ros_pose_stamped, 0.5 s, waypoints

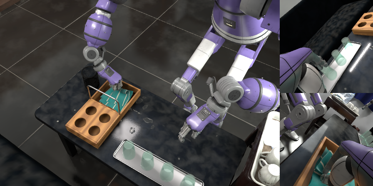R 375 -350 469, 0 4 -100, -10 99 4, 0, tips 16 40 123, 16 55 124, 7 45 63, -11 43 56. L 446 104 624, 0 0 -100, -94 33 0, 93, tips 15 9 124, 24 -98 127, 6 -99 125, -10 -41 66. Base. Camera 958 252 1485, -49 -38 -79, -61 79 0
right_pose: {position: {x: 0.3746, y: -0.3497, z: 0.4694}, orientation: {x: 0.048, y: -0.999, z: -0.019, w: 0.001}}
right_gripper: {position: 0.0000}
right_thumb: {thumb_x: 0.0157, thumb_y: 0.0401, thumb_z: 0.1227}
right_index: {index_x: 0.0164, index_y: 0.0554, index_z: 0.1239}
right_middle: {middle_x: 0.0065, middle_y: 0.0450, middle_z: 0.0627}
right_ring: {ring_x: -0.0105, ring_y: 0.0427, ring_z: 0.0558}
left_pose: {position: {x: 0.4456, y: 0.1040, z: 0.6238}, orientation: {x: 0.579, y: -0.816, z: 0.001, w: 0.000}}
left_gripper: {position: 0.0927}
left_thumb: {thumb_x: 0.0149, thumb_y: 0.0088, thumb_z: 0.1240}
left_index: {index_x: 0.0235, index_y: -0.0983, index_z: 0.1266}
left_middle: {middle_x: 0.0063, middle_y: -0.0995, middle_z: 0.1254}
left_ring: {ring_x: -0.0098, ring_y: -0.0406, ring_z: 0.0660}
base: {forward: 0.0000, left: 0.0000, turn_left: 0.000}

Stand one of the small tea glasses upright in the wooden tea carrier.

right_pose: {position: {x: 0.3821, y: -0.3464, z: 0.5366}, orientation: {x: 0.034, y: -0.999, z: -0.022, w: 0.002}}
right_gripper: {position: 0.0101}
right_thumb: {thumb_x: 0.0146, thumb_y: 0.0274, thumb_z: 0.1242}
right_index: {index_x: 0.0145, index_y: 0.0661, index_z: 0.1254}
right_middle: {middle_x: 0.0065, middle_y: 0.0435, middle_z: 0.0706}
right_ring: {ring_x: -0.0104, ring_y: 0.0407, ring_z: 0.0648}
left_pose: {position: {x: 0.4479, y: 0.1058, z: 0.6229}, orientation: {x: 0.571, y: -0.821, z: 0.002, w: 0.000}}
left_gripper: {position: 0.0666}
left_thumb: {thumb_x: 0.0150, thumb_y: -0.0084, thumb_z: 0.1247}
left_index: {index_x: 0.0237, index_y: -0.0871, index_z: 0.1255}
left_middle: {middle_x: 0.0063, middle_y: -0.0870, middle_z: 0.1254}
left_ring: {ring_x: -0.0098, ring_y: -0.0406, ring_z: 0.0655}
base: {forward: 0.0000, left: -0.0001, turn_left: 0.000}
